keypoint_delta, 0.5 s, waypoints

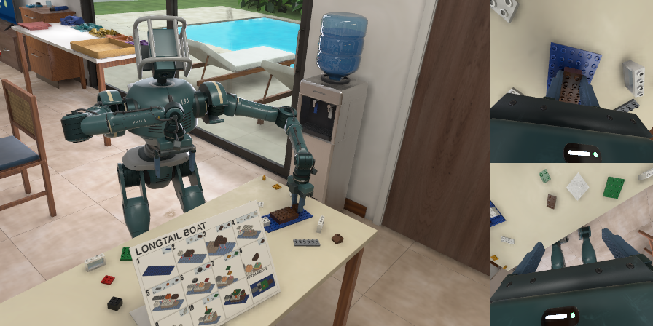R -198 699 1270, 0 100 0, -89 0 -46, 110. L 267 928 1436, 0 100 0, 55 0 -84, 30. Base. Camera 967, 3 46 89, 100 -6 0

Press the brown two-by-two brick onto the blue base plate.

R500500500 L500514500490500515510500485 B500500500
